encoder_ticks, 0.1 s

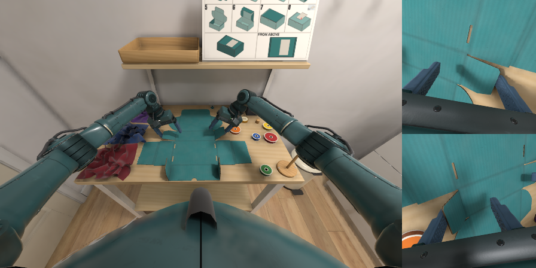R joints 63 18 -59 53 83 -77 23, 598 -85 57, 1 49 -87, -2 87 49, 72. L joints 62 22 -59 54 74 -82 24, 595 157 38, 1 -30 -95, -1 95 -30, 96. Torso joints 379. Base. Head 0 46. Camera 110 0 528, 70 0 -72, 0 -100 0
2767,2256,1372,2647,2996,1174,2312,72,2757,2303,1379,2667,2891,1113,2325,96,379,0,0,2048,2048,2569

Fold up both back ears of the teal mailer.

2769,2241,1373,2649,2993,1178,2327,58,2757,2302,1379,2667,2892,1113,2325,96,379,0,0,2048,2047,2569
